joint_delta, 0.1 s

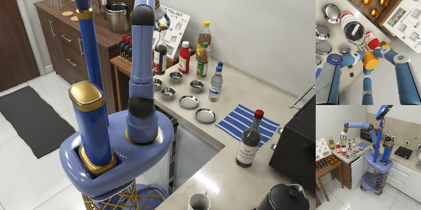R joints -50 18 1 77 -15 66 38, 447 392 831, 38 12 -92, 87 27 40, 24, tips 0 -17 145, 19 9 145, -21 9 146. Torso joints 579. Base. Camera -400 -749 1480, 45 62 -65, 81 -58 1

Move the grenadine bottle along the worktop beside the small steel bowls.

R492506502529492466520485t500521489i465489477m536486475 B500500500
